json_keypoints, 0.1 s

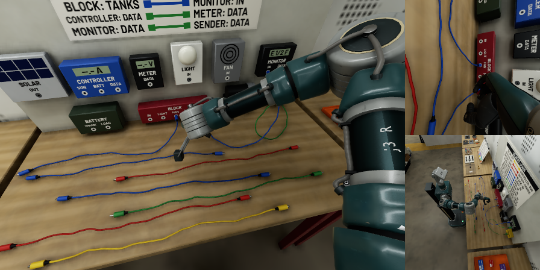R 592 -115 71, 30 -56 -77, 82 57 -9, 14, tips 17 26 107, 17 68 108, 7 43 74, -10 40 66, -22 39 60. Base. Head -12 45. Camera 134 -20 522, 69 -15 -71, -21 -98 0
{"arm": {"points": [555.2, -47.6, 163.3, 577.4, -124.7, 72.5, 605.6, -105.1, 69.2], "thumb": [17.5, 26.0, 106.7], "index": [17.3, 67.7, 107.6], "middle": [6.5, 43.3, 74.4], "ring": [-9.8, 40.1, 66.1], "little": [-21.7, 38.7, 59.5]}, "base": [0.0, 0.0, 0.000], "head": [-0.210, 0.784]}

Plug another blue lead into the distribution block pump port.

{"arm": {"points": [559.5, -58.4, 143.3, 558.9, -143.0, 56.5, 591.6, -132.6, 53.0], "index": [17.3, 67.6, 107.6], "middle": [6.6, 43.3, 74.5], "ring": [-9.9, 40.2, 65.7], "little": [-21.4, 38.7, 59.5]}, "base": [0.1, 0.0, 0.000]}
